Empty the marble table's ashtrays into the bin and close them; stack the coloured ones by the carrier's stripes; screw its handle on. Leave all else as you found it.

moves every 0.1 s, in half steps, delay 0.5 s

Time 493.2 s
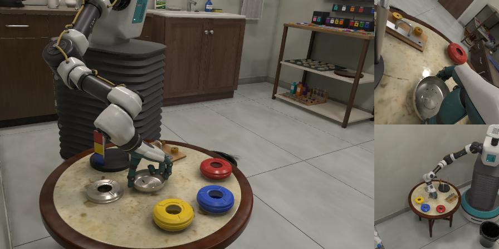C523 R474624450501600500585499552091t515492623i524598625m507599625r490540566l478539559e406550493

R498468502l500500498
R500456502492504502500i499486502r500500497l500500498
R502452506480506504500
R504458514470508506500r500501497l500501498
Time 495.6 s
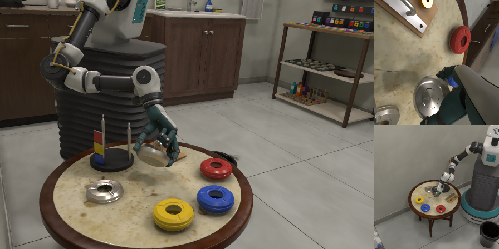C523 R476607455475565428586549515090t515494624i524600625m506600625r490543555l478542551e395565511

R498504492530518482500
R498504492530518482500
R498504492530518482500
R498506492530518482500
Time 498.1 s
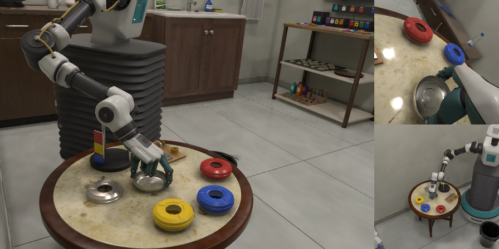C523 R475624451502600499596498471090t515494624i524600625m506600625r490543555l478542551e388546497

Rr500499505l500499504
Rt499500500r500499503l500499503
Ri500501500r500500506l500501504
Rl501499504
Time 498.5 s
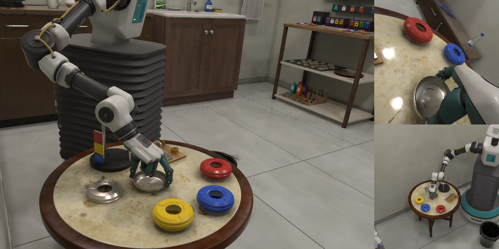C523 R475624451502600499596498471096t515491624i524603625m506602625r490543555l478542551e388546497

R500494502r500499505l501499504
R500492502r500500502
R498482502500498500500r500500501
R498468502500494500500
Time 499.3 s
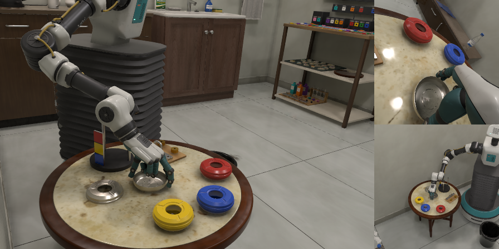C523 R475624451502600499596498471096t515488623i524606624m507607625r490540566l479539559e388546497

R500488502500444500500
R500488502500444500500
R500488504500444500500
R500490504500444500500
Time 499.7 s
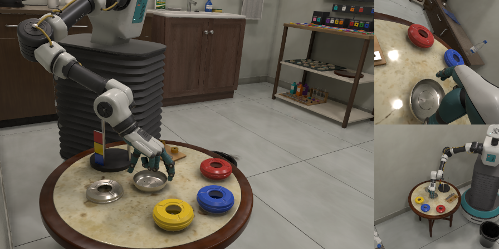C523 R475619451501600499599499483096t515488623i524606624m507607625r490540566l479539559e388537492

R498490504500444500500
R498490502500446500500
R498490502500448500500
R498492502500454502500
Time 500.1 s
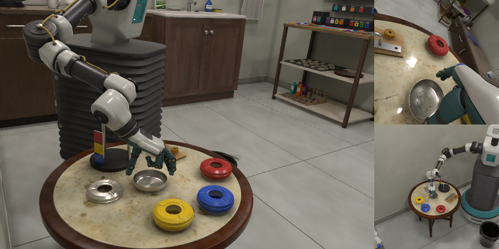C523 R475618450501600500598499522096t515488623i524606624m507607625r490540566l479539559e394539490

R498492504500468502500
R498494504500484502500
hold
hold
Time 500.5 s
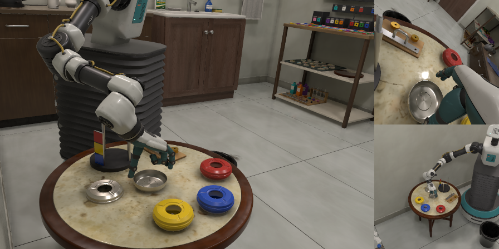C523 R475616451502600501582498557096t515488623i524606624m507607625r490540566l479539559e405546491

hold
R500508502
R500522500
R498528500
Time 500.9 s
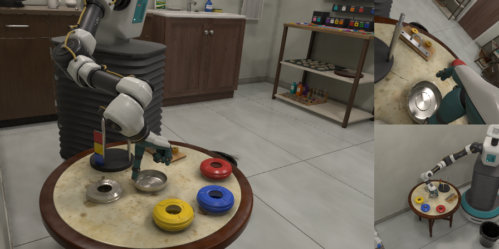C523 R475616451501600501566498575096t515488623i524606624m507607625r490540566l479539559e414550491

R498524502
R498520502
R498518504
R500508504
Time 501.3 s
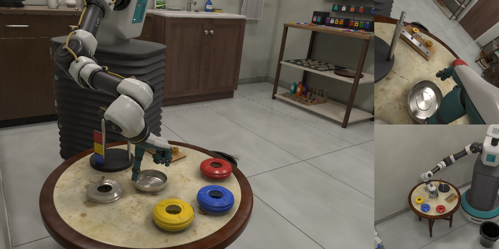C523 R475617451501600501566499575096t515488623i524606624m507607625r490540566l479539559e415550491

hold
hold
hold
Rt500505501i500493501m500494500
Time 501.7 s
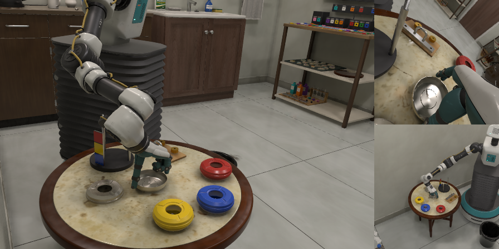C523 R475623450501600501566498575096t515488623i524606624m507607625r490540566l479539559e419553493

R498496502t500512501i500486501m500488500
Rm500488500
Rt501505501i499499500m500500501
Rt501513503i499496502m500499501r500500498l500501499
Rt500521504i499490503m500493501r500500497l501500497
Rt500524503i499486503m500490500
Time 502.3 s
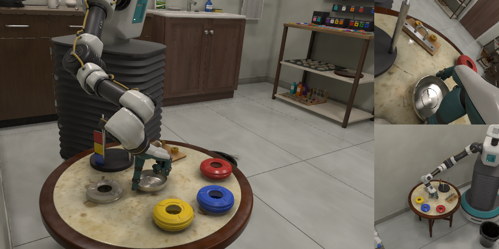C523 R475624451501600501566499575096t515489623i524604625m506606625r490540566l479539559e420554493

Ri499484503m500489500r500500497l501500497
R498494504r500500497
R498486502500508498500l500500498
R498476502500518498500r500500497l500500498
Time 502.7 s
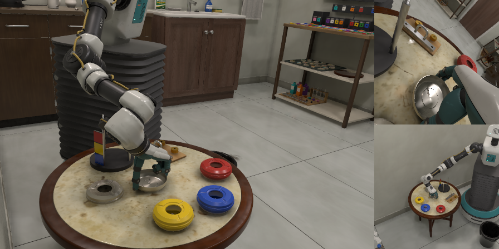C523 R475624450501600501566499575093t515493624i524601624m506600626r490540566l479539559e421554493

R498478502500530500500
R498488504500538500500r500501497l500501498
R498494504500540500500
R500494502500540498500
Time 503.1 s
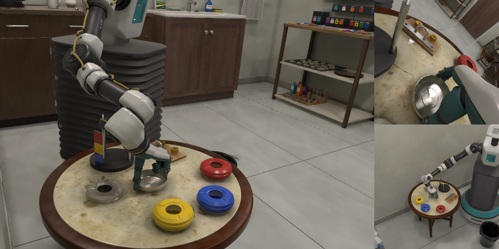C523 R475624451501600501566499575091t515494625i524601625m506600626r490540562l479539556e420554493

R500496502498540498500r499501498l500501499
R498496504498540500500
R498496504500540500500
R500496502500540498500i498485502r500502499l500501499
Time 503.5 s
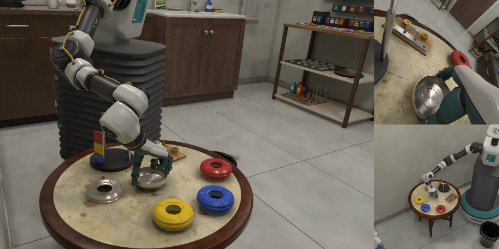C523 R475622451501600501579499562091t515494625i524601625m506600626r490540559l479540553e410551493

R500496502500540500500
R498496502500540500500
R498494502500542500500
R498496502498540500500
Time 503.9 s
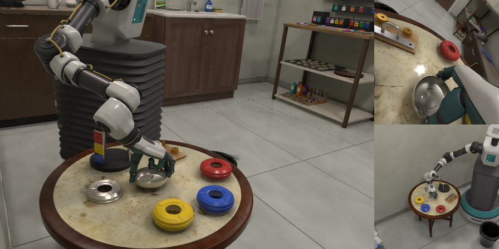C523 R475622451501600500592499540091t515494625i524601625m506600626r490541557l478541552e399546492

R500496504498540500500
R500498504500538498500
R500506502500530498500
R498514502500520500500
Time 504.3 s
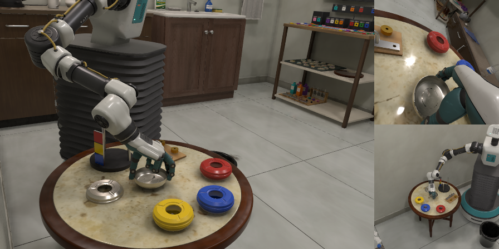C523 R475622451501600500600499508091t514494625i524600625m506600626r490543556l478542551e392542492

R500510502500510500500
R498502502
hold
hold
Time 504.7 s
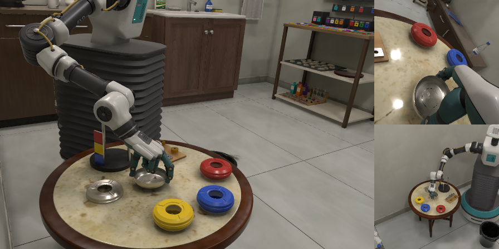C523 R475622451501600499599499483091t514494625i524600625m506600626r490543556l478542551e388541494

Rt500512502i499493502m500495500
Rt500499500i500499500m500499500
Rt500498500i500502500m500502500
Rt500497499m500504500
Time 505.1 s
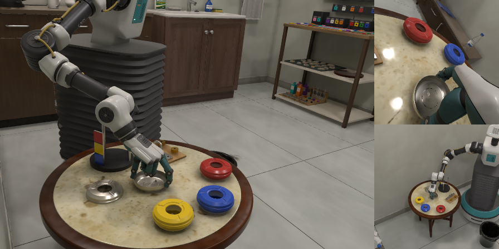C523 R475624451502600499596498471091t514494625i524600625m506600626r490543556l478542551e388546497

Rt500497499i500503500m500506500r500499502l500499501
Rt501497499i500504499r500497503l500500503
Rr500499505l500499504
Ri500501500r500499503l501498506
Rr500501505
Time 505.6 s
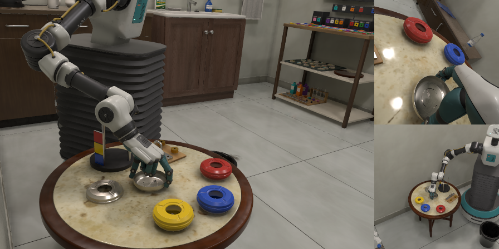C523 R475624451502600499596498471096t514491624i524602625m506601626r490543556l478542551e388546497

Rr500499505l500500503
Rr500499505l500500502
hold
hold
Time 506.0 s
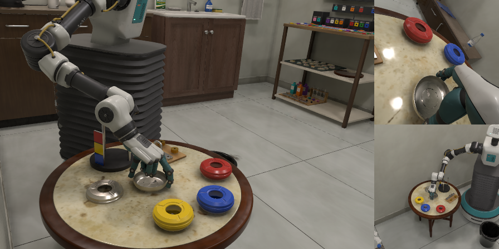C523 R475624451502600499596498471096t515488623i524606624m506606626r490541560l478541554e388546497

hold
Rl501500501
hold
hold
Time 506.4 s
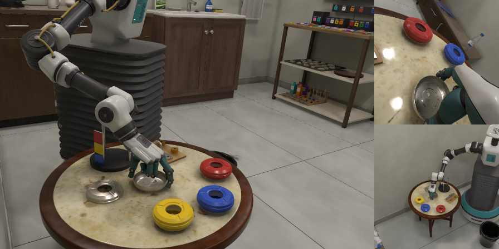C523 R475624451502600499596498471096t515487623i524606624m506606626r490540565l478540558e388546497

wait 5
R500494502
hold
R500482502
R500466504500494500500
R502464506500484500500
R506476508500472500500
R508488508500464500500
R510490508500460500500
R510490508500460500500
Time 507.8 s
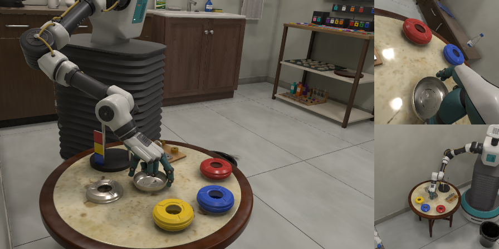C523 R475623451502600499596498471096t515487623i524606624m506606626r490540566l479539560e387545496

R508490510500460500500
R508492510500460500500
R510492510500460500500
R510492508500460500500
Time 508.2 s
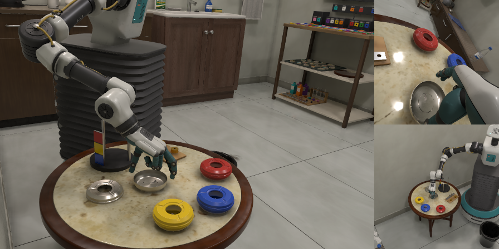C523 R477619452502600500600498492096t515487623i524606624m506606626r490540566l479540560e389538492

R508490508500460500500
R508492508500462500500
R508492508498464500500
R506494506498474500500
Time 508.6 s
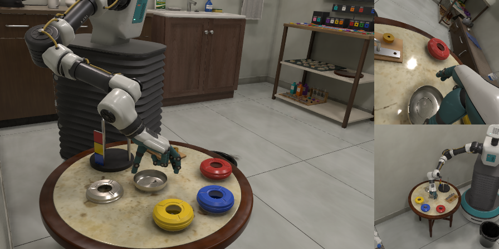C523 R479618453502600500598498521096t515487623i524606624m506606626r490540566l479540560e394541491

R502494504500488500500
hold
hold
hold
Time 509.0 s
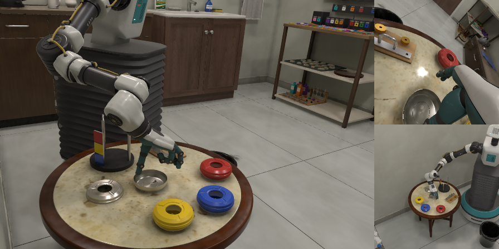C523 R481617455502600501588498547096t515487623i524606624m506606626r490540566l479540560e402547492

hold
hold
hold
hold
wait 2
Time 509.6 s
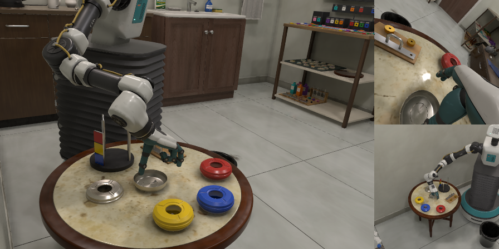C523 R482617455502600501584498555096t515487623i524606624m506606626r490540566l479540560e406550492

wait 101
R500502504498494502500t500515501i500488501m500491499
R502508508496490504500t500517501i500485501m500488499
R504510510496488504500t500516501i500487501m500489500
R502506508498490504500t500513500i500489500m500488500
R500502504498494502500t500514500i500489500m500488500
Rt500513500i500490500m500488500
Rt500511500i500489500m500488500
Rt500508500i500489500m500488500
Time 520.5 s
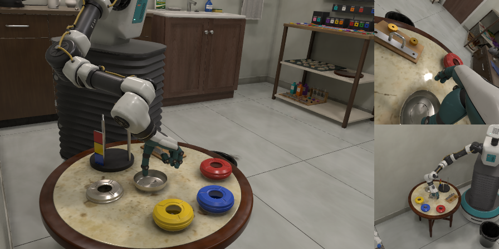C523 R482618456500600499581500558078t515501624i524593626m506597625r490540566l479540560e408551493

Rt500501500i500495500m500490500
Rt500502500i500496500m500495500
Rt500499500i500498500m501500500
Rt500506499i500495499m500499499r500500499l500500499
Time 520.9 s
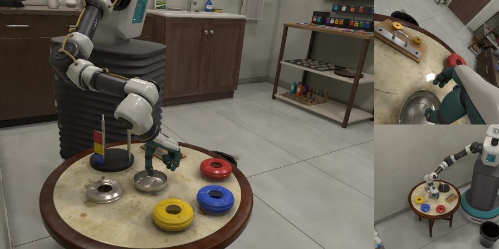C523 R482619456499600498579502561051t515516624i524581626m506583625r490540566l479540560e410553494

Rt500501500i500498500m500499500r500500499l500499500
Rt500506499i499496499m500495499l500500499
Rt500501500i499500500m500499500l500499500
Rt500499500i500502500r500500501
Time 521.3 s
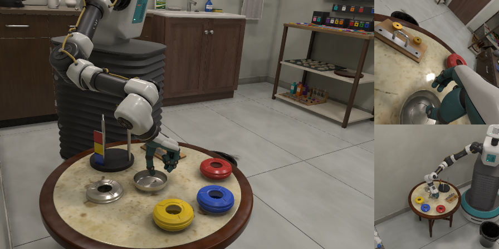C523 R482619456499600498579502561037t515521624i524573626m506572625r490540566l479540560e410553494

Rm500502501l500500501
Rt500498501
hold
hold
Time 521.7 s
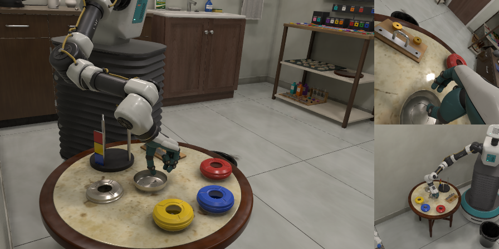C523 R482619456499600498579502561030t515524624i523569625m506570625r490540565l479539559e410553494

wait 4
R500506504
R498516504
R498522502
R500520500
R500518502
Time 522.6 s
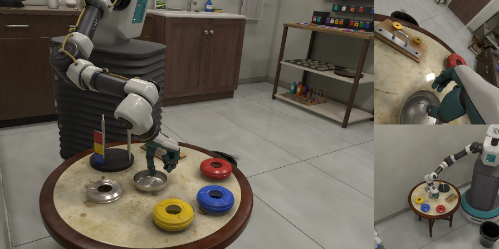C523 R482619456499600498579502561033t515523625i524571625m506571625r490540566l478539560e410553494

R498510502
R498504502
hold
hold
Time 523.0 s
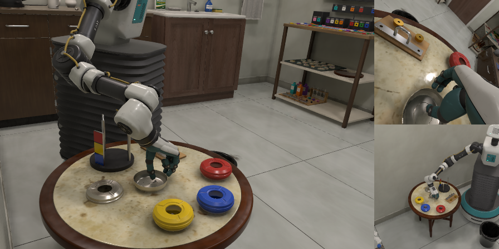C523 R482623456499600499579502561033t515523625i524571625m506571625r490540566l478539560e412555495

R500498504t499506500i500494500m500495500
R502498506i500490500
R504498506i500495500m500495500
R504500506t500506500i500499500m500495500
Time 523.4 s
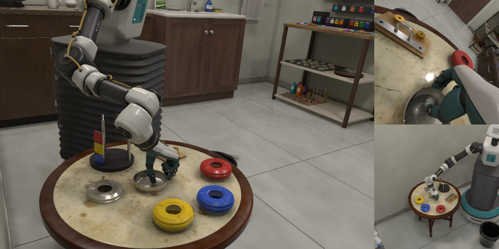C523 R482626456499600498579502561033t515523625i524571625m506571625r490540566l478539560e414557496

R504500506t500507500m500494500
R504500506t500507498i500496499m500498499r500500499l500500499
R504500506t501513497i499492499m500495498r500500497l501500498
R504502506t502519495i499489498m499493497l501500497
R502500506r500500497
